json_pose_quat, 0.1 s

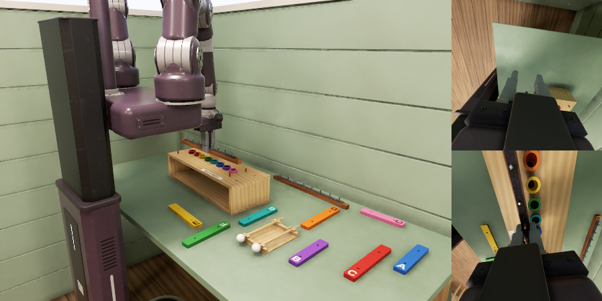R 311 30 927, 1 0 -100, 100 -1 1, 15. L 141 445 1015, 0 0 -100, 100 -6 0, 37. Base. Camera -427 -946 1298, 62 73 -30, 76 -65 0
{"right": {"position": [0.311, 0.030, 0.927], "rotation": [0.003, 0.710, 0.704, 0.005], "gripper": 0.015}, "left": {"position": [0.141, 0.445, 1.015], "rotation": [0.001, -0.729, -0.684, 0.001], "gripper": 0.037}, "base": [0.000, 0.000, 0.000]}

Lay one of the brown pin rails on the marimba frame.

{"right": {"position": [0.289, 0.047, 0.913], "rotation": [-0.004, 0.710, 0.704, 0.003], "gripper": 0.000}, "left": {"rotation": [0.002, -0.730, -0.684, 0.000]}}
